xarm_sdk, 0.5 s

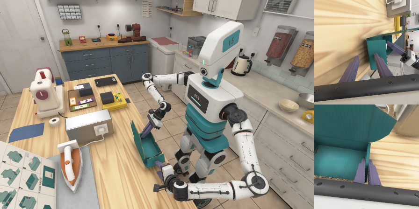R 471 -81 38, 61 1 -79, 2 -100 0, 9. L 469 189 46, 1 -83 -56, 1 -56 83, 50. Base. Camera 704 656 874, -33 -73 -59, -92 38 4
right.set_servo_cartesian([470.9, -80.9, 38.0, -179.8, -37.9, 1.0])
right.set_gripper_position(58)
left.set_servo_cartesian([468.7, 188.6, 46.3, 124.2, -0.1, 0.9])
left.set_gripper_position(330)
base.move(0.0, 0.0, 0.0)

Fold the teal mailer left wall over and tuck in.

right.set_servo_cartesian([471.4, -80.8, 37.1, -179.9, -37.9, 1.1])
right.set_gripper_position(0)
left.set_servo_cartesian([469.5, 143.1, 61.2, 123.7, 0.1, 0.9])
left.set_gripper_position(331)
